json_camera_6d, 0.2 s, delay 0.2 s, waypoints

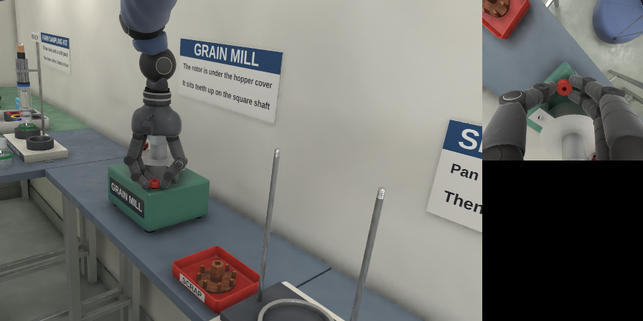R -199 43 922, -8 94 32, -99 -12 8, 20, tips 0 -22 176, 15 21 178, -15 21 178. Base. Camera 482, 9 -95 -31
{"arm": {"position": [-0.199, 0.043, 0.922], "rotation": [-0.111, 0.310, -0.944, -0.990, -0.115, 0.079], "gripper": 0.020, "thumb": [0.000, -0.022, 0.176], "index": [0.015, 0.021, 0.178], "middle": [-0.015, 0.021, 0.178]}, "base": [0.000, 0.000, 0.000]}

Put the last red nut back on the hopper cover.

{"arm": {"position": [-0.198, 0.035, 0.919], "rotation": [-0.111, 0.304, -0.946, -0.990, -0.117, 0.078], "gripper": 0.002, "thumb": [0.000, 0.001, 0.166], "index": [0.015, 0.003, 0.171], "middle": [-0.015, 0.003, 0.171]}, "base": [0.000, 0.000, 0.000]}
